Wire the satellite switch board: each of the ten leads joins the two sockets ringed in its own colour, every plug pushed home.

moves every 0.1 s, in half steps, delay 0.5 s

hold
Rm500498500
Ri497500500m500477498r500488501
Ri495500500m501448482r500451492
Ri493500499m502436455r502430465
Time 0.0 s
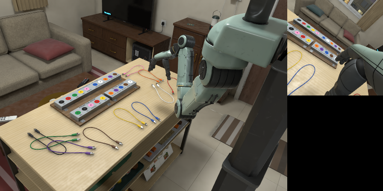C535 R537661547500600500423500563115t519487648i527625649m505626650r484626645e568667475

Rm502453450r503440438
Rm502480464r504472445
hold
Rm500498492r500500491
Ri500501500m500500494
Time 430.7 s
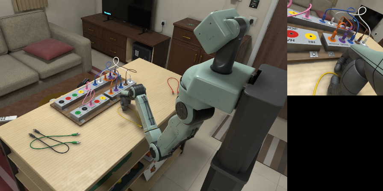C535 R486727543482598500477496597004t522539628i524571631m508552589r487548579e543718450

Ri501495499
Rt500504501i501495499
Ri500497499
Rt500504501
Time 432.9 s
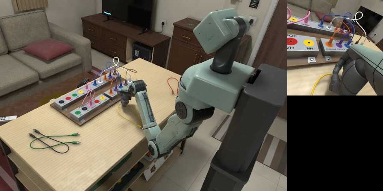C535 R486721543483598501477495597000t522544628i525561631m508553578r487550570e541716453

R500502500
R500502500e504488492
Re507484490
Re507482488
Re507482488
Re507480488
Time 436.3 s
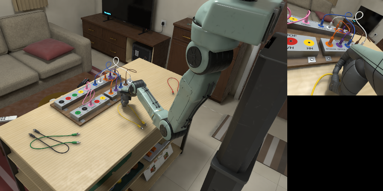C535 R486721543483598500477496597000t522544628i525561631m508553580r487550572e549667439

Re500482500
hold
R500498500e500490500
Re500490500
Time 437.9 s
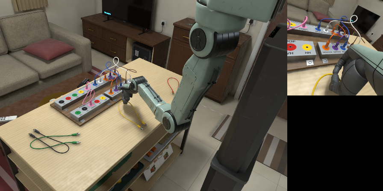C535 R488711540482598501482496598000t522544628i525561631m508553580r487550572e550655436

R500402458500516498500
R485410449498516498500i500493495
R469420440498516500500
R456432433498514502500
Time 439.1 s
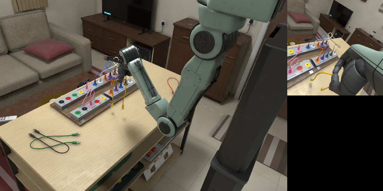C535 R482655509483598506515496599000t523545629i525561631m508554576r487552568e544655432

R505564514498514496500
R528570542498516494500t500505498i501493496
R543568559500514494500i501493495
R548562569502512496500t501506497
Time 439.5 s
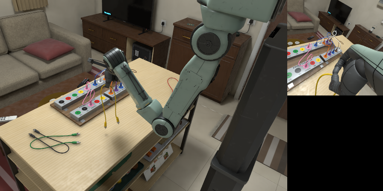C535 R469655492481598504520499598000t523545629i525561631m508554576r487552568e538654430

R550554575504512496500
R552548577504510498500
R554544579504508498500
R556544579506508498500
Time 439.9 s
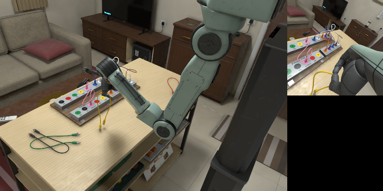C535 R469668494484599504530500596000t522545629i525561631m508554576r487552568e540654429

R554546577506506498500
R550554573506506498500
R546564569
R541574560502504498500
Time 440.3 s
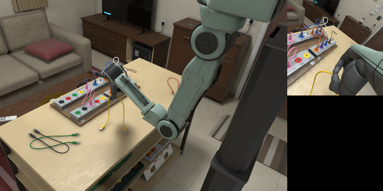C535 R480681510487599507538498593000t522545628i525561631m508554576r487552568e545655430

R537580554
R531584548
R528582540
R522570529502500500500
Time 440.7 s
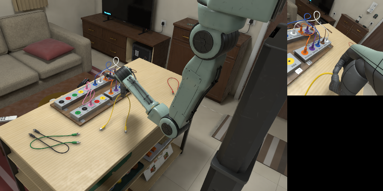C535 R491692527489599510542496590000t522545628i525561631m508554576r487552568e548655432

R517556523
R511546519
R509538517
R506522508
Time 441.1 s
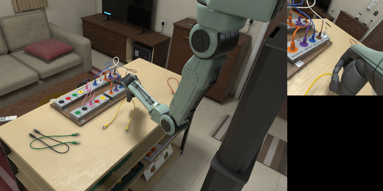C535 R500709539490599510544495590000t522544628i525561631m508554576r487552568e548655435

R502506502t500505498
Ri501494496
Rt500503499i501496497m500500501r500499500
Rm500500503r500499502
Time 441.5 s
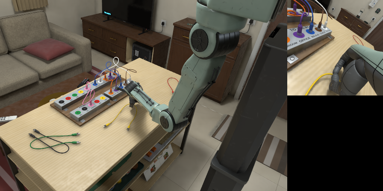C535 R504723544490599510544495590000t522544628i525561631m508554576r487552568e547654439

hold
Rm500499503r500499503
hold
Rt500502499m500500502
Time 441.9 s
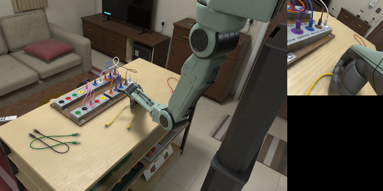C535 R504726546490599511544495590000t522544629i525561631m508554576r487552568e546654439

Rt500500499i500501498m500500503r500499503
R502496498t500496500i499508499m500498505r500499506
R502476496t500493500i498513499m500497506r500498508
R500460492498500500500m500498505r500499506
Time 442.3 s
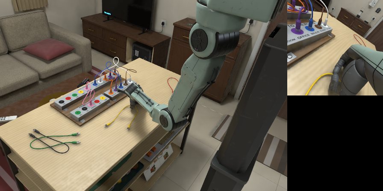C535 R504726546490599511544495590000t522545629i525562631m508553579r487550571e546654439

R501464488498496502500m500500503
R501478484498490504500m499502503
R503488488496480506500
R502494494496472508500
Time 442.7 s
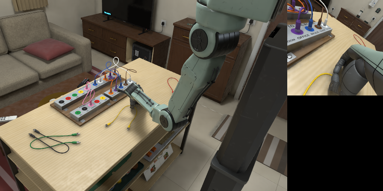C535 R505725545490599511544495590000t522543628i525566630m508551584r487549575e547654439

R502496494497468510500m500501501
R503496490495466510500
R501496488495464510500
R501496488495464510500
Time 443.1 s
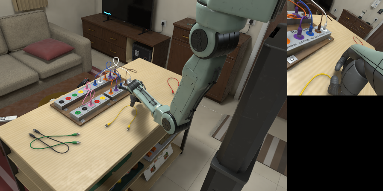C535 R504718542487599509539497592006t522538628i524575630m508551588r487548580e549655436

R503498486495466510500
R503498484495466510500
R501496484495466510500
R501496484495464510500
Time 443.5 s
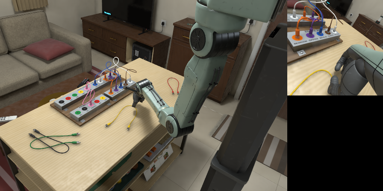C535 R505717540480598501515502599007t522537628i524575630m508552590r487548580e553656432

R501496484495464510500
R501496484495466512500
R501498482493466510500
R501498482493464510500
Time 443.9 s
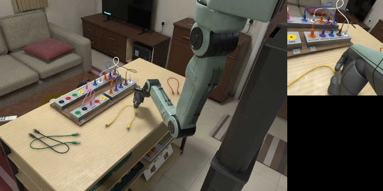C535 R505716537474596492488505599007t522537628i524575630m508552590r487548580e555656431

R501496484495464510500
R503498484495466510500
R501498484493466510500
R501498484493464510500
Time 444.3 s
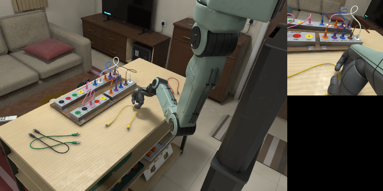C535 R505715532470593481462507592007t522537628i524575630m508552590r487548580e556656433

R501496484495464510500
R501498484495466510500
R499498482494466508500
R499496484494464508500
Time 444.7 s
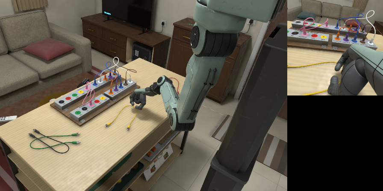C535 R505715528470590470438506578007t522537628i524575630m508552590r487548580e556655439

R499496484495464510500
R501498484495468510500
R501498488496474508500
R500496492496482504500
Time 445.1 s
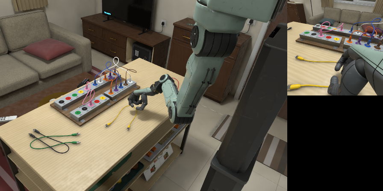C535 R505714524473587459419503559007t522537628i524575630m508552590r487548580e556653448

R500498496498492502500
hold
R500500500500500500500
hold
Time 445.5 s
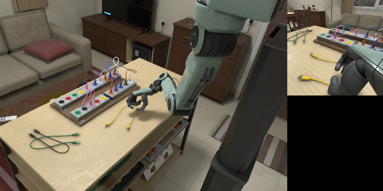C535 R505713520479584450407498536007t522537628i524575630m508552590r487548580e556649458

R498502496
R493508478500498500500
R488516459
R485524447500498500500
R483526443500498500500
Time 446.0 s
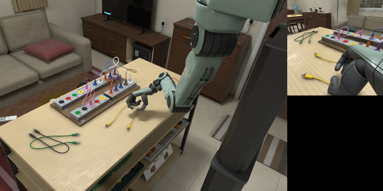C535 R505713519481583447405497530007t522537628i524575630m508552590r487548580e555648461

R483526441500496500500
R483526441
R485524445500498500500
R487524451
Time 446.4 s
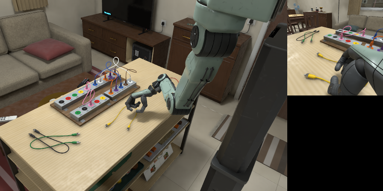C535 R504715515482583447404498529007t522537628i524575630m508552590r487548580e555649457

R492522467500498500500
R495520482
R498522492
R500522496
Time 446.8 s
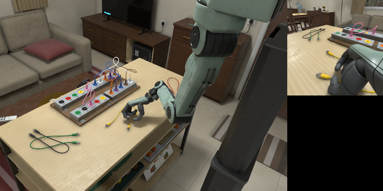C535 R500721502483583447404498527007t522537628i524575630m508552590r487548580e555653447

R500512500
R500512498498500500500t499501501i500498501
Rt499504501i501496500
Ri501495500
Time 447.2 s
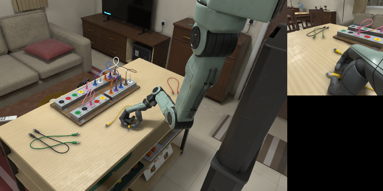C535 R498726494484583447403498526007t522537628i524575630m508552590r487548580e555654441

Ri501495500
Rt498502501i500495500
Rt498502501i500495500
Rt498498500i500499499
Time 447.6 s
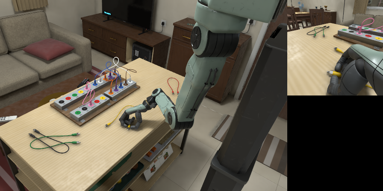C535 R498727494483584448403497526007t523538628i524575630m508552590r486548580e555654441

Rt499503498i501495497m500500498r500500498
Rt499508497i502491495m500499496r500500496
R500510498t500511496i502489495
R500508498m500500496r500500496
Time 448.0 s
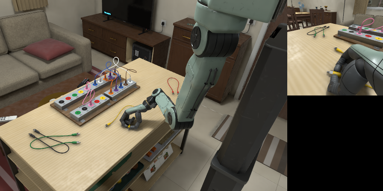C535 R498727494483584448403497526001t524541628i525569631m508552590r486548580e555654441

R500502496m500500496r500500496
R500492496i502490495m500500496
R500484498m500500496r500501497
R500476500t500509496i501492495m500500496r500501497
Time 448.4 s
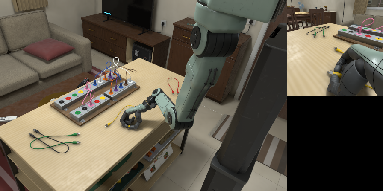C535 R498727494483584448403496526000t524541627i525567630m508552588r486548578e555654441

R500472500t500506497i500495497m500500496r500501497
R500472500t500505498i500496498m500500497r500501497
R500484500m500501497r500501497
R500496500r500501498
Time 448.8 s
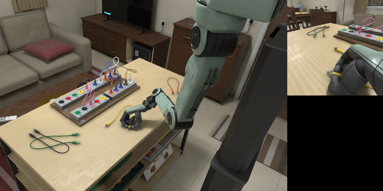C535 R498727494484583447403497526000t523541628i525566630m508552583r486548573e555654441

Rm500502499r500502498
hold
R498498502
R492490508508498500500
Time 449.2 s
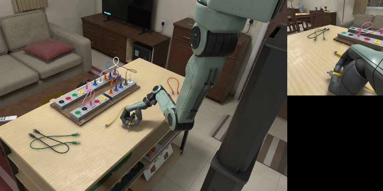C535 R498721494483583447403497526000t523541628i525566630m508552578r486550570e555655439

R485480515516496503500
R479470521526494505500
R472464526532494506500
R468464530534494506500
R468466530534494506500
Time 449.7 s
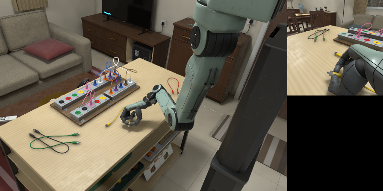C535 R498720494483583447403497526000t523541629i525567631m508554576r486552567e555655439

R468468530534494504500
R468470530534494504500
R466472530534494506500
R468476530534494506500t501506497i501495497
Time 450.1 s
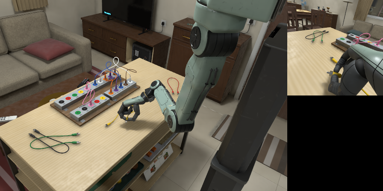C535 R494714499483591462403490521000t523541629i525567631m508554576r486552567e555655437

R468478530534494504500t501507497i501494497
R468480530536494504500t501508496i502493496
R468482528536494506500t500507497i501494497
R472488526534494506500t500508496i501493496
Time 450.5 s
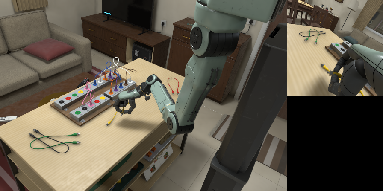C535 R485707508481597489402482511000t523541629i525567631m508554576r486552567e554655435

R472490526534494504500t501509496i501492496
R473490524536494504500t501510495i502491495
R473492524536494504500t501511495i502490495
R475494525536496504500t501512495
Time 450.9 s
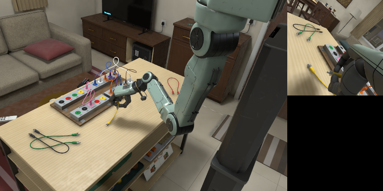C535 R479702515478597510403478502000t523541628i525566630m508554576r486552567e554655434

R475494525534496504500
R475496525534494502500
R473498524536494502500t501510495i502491495
R471500524536496502500t501508496i502492496
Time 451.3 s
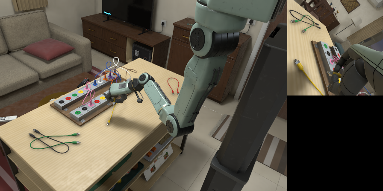C535 R472700522474590534403476491000t523541628i525566630m508554576r486552567e553656432

R470502526534496500500t501510495i501491495
R470502526536496500500t501511494i501489494
R470502526536498500500
R471504524532498498500
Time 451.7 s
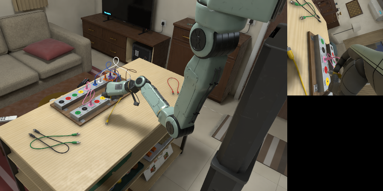C535 R466698529471578555404477481000t523542629i525567631m508554576r486552567e553656431

R477504521526500497500
R485502515518500497500
R494500508t501510495i502491495
R498500502502500500500t500506497i501494497m500500499
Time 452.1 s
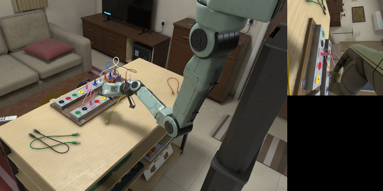C535 R460697535468560573405483473000t523542629i525566631m508554576r486552567e552655432

Rt501505498i501495498
hold
R500502500
R498516506500500498500t500505497
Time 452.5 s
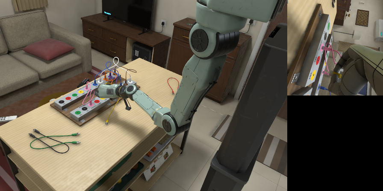C535 R455698540469545584405491470000t523542629i525566631m508554576r486552567e549655435

R495530514500500494500
R493532522498498494500
R491528526498498494500t500506497i501494497
R491522526t500507497i501493497
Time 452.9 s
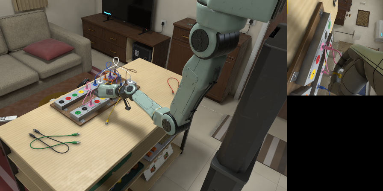C535 R454698541469544584405491470000t523542629i525567631m508554575r486552567e549655435

R493516522t500506497i501494497
R495512516t499506498
R497508510
R498508504t500506498
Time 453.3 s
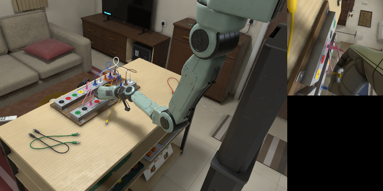C535 R453703544470545584405494469000t523541629i525567631m508554575r486552567e546654438

R500508500
R500508500
R500508500
R500506500
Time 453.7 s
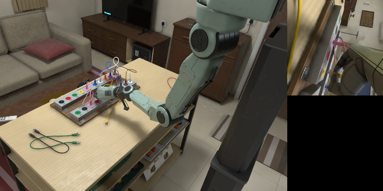C535 R452707548471546584405496469000t523541629i525566631m508554575r486552567e543652444

hold
hold
R500502500
hold
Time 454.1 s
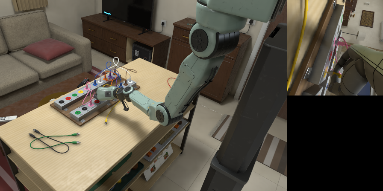C535 R452709549471546584405496469000t522541629i525566631m508554575r486552567e542652445

R500502500t501509496i502491496m500500501r500499501
R500504500t501512495i502489494
R502506500t502513493i503487492
R502510500t502515492i503486491
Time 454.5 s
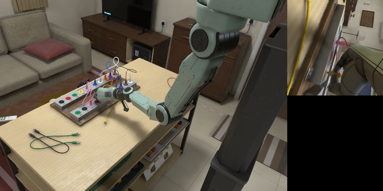C535 R452709549471546584405496469000t522541629i525566631m508554575r486552567e542652445

Rt503517491i503484490
R502510500t503518490i502482488
Rt504518490i504482489
hold
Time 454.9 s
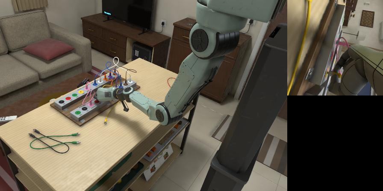C535 R452709549471546584405496469000t522542629i525566631m508554576r486551568e542652446

hold
hold
hold
hold
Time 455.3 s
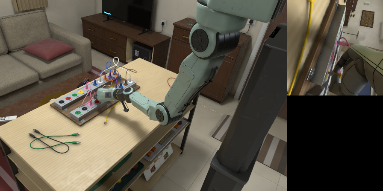C535 R452710549471546584405496469000t521542629i525566631m508554576r486551568e542652446

hold
hold
hold
hold
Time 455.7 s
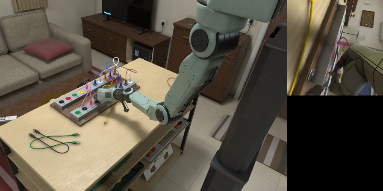C535 R452710549471546584405496469000t521542629i524566632m508554576r486551568e542652446

hold
R500508500
R502512500t504520489i505479485
R502516498t504521488
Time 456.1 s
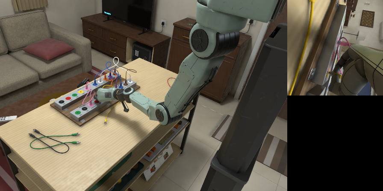C535 R452711549471546584405496469000t522542629i524567632m508554576r486551568e542652446

R504520498i505478484
R504524498
R504526500t505521489
Rt505521488i505478485
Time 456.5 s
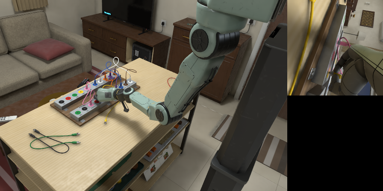C535 R452711549471546584405496469000t521542628i524567632m508554576r486551568e542651446

hold
R502512502
R500506502
R500504502
